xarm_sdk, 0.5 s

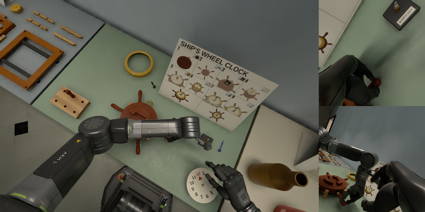R 357 -128 198, 23 70 -67, 52 49 70, 29, tips 15 16 124, 15 77 126, 6 44 74, -10 40 66, -22 39 60. L 418 32 39, -55 23 -80, -82 1 57, 7, tips 16 -31 124, 16 -61 125, 7 -45 63, -10 -43 56, -22 -42 51. Base. Camera 285 68 788, 30 11 -95, 49 -87 6
right.set_servo_cartesian([356.6, -128.3, 197.5, 133.9, -14.8, 148.1])
right.set_gripper_position(256)
right.move_thumb(15.3, 16.5, 124.4)
right.move_index(15.1, 77.1, 125.6)
right.move_middle(6.0, 43.6, 74.1)
right.move_ring(-9.7, 40.1, 66.4)
right.move_little(-21.5, 39.1, 59.9)
left.set_servo_cartesian([418.0, 31.8, 38.9, 144.7, 10.4, -98.1])
left.set_gripper_position(58)
left.move_thumb(15.6, -31.4, 124.1)
left.move_index(15.6, -60.7, 125.3)
left.move_middle(6.9, -45.2, 62.8)
left.move_ring(-10.3, -42.7, 55.8)
left.move_little(-21.9, -41.6, 50.8)
base.move(0.0, 0.0, 0.0)

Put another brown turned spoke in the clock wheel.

right.set_servo_cartesian([356.4, -127.9, 197.7, 133.9, -14.8, 148.1])
right.set_gripper_position(258)
right.move_thumb(15.2, 15.8, 124.6)
right.move_index(15.1, 77.2, 125.6)
right.move_middle(6.0, 43.0, 74.3)
right.move_ring(-9.7, 39.5, 65.9)
right.move_little(-21.4, 39.1, 59.8)
left.set_servo_cartesian([417.3, 38.4, 39.5, 144.6, 11.1, -98.1])
left.set_gripper_position(0)
left.move_thumb(17.0, -42.6, 121.0)
left.move_index(17.4, -49.2, 121.7)
left.move_middle(6.9, -45.3, 62.8)
left.move_ring(-10.6, -42.2, 56.2)
left.move_little(-21.4, -41.6, 50.9)
base.move(0.0, -0.1, 0.0)
